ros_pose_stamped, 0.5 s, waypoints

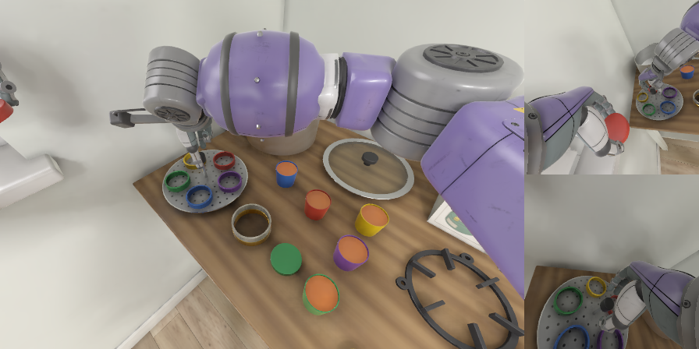R 526 164 959, 0 0 -100, 97 25 0, 50, tips 15 13 125, 24 78 125, 6 79 125, -10 40 66. L 371 339 1151, 0 0 -100, -100 9 0, 52, tips 14 -14 124, 24 -81 125, 6 -81 125, -10 -43 56. Base. Head 3 47. Camera 178 4 1270, 68 3 -73, 5 -100 0
right_pose: {position: {x: 0.5258, y: 0.1636, z: 0.9593}, orientation: {x: 0.614, y: 0.789, z: 0.000, w: 0.000}}
right_gripper: {position: 0.0503}
right_thumb: {thumb_x: 0.0149, thumb_y: 0.0133, thumb_z: 0.1246}
right_index: {index_x: 0.0236, index_y: 0.0783, index_z: 0.1252}
right_middle: {middle_x: 0.0063, middle_y: 0.0788, middle_z: 0.1254}
right_ring: {ring_x: -0.0101, ring_y: 0.0402, ring_z: 0.0656}
left_pose: {position: {x: 0.3711, y: 0.3392, z: 1.1513}, orientation: {x: -0.676, y: 0.737, z: 0.000, w: 0.000}}
left_gripper: {position: 0.0516}
left_thumb: {thumb_x: 0.0143, thumb_y: -0.0141, thumb_z: 0.1242}
left_index: {index_x: 0.0237, index_y: -0.0806, index_z: 0.1252}
left_middle: {middle_x: 0.0063, middle_y: -0.0808, middle_z: 0.1253}
left_ring: {ring_x: -0.0098, ring_y: -0.0431, ring_z: 0.0558}
base: {forward: 0.0000, left: 0.0000, turn_left: 0.000}
head: {pan: 0.045, tilt: 0.825}

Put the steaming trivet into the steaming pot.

right_pose: {position: {x: 0.5253, y: 0.1638, z: 0.9493}, orientation: {x: 0.614, y: 0.789, z: 0.000, w: 0.000}}
right_gripper: {position: 0.0419}
right_thumb: {thumb_x: 0.0149, thumb_y: 0.0179, thumb_z: 0.1246}
right_index: {index_x: 0.0236, index_y: 0.0753, index_z: 0.1252}
right_middle: {middle_x: 0.0062, middle_y: 0.0753, middle_z: 0.1254}
right_ring: {ring_x: -0.0100, ring_y: 0.0402, ring_z: 0.0657}
left_pose: {position: {x: 0.3710, y: 0.3392, z: 1.1514}, orientation: {x: -0.676, y: 0.737, z: 0.000, w: 0.000}}
left_gripper: {position: 0.0367}
left_thumb: {thumb_x: 0.0183, thumb_y: -0.0511, thumb_z: 0.1132}
left_index: {index_x: 0.0215, index_y: -0.0617, index_z: 0.1215}
left_middle: {middle_x: 0.0063, middle_y: -0.0628, middle_z: 0.1213}
left_ring: {ring_x: -0.0098, ring_y: -0.0432, ring_z: 0.0558}
base: {forward: -0.0001, left: -0.0001, turn_left: 0.000}
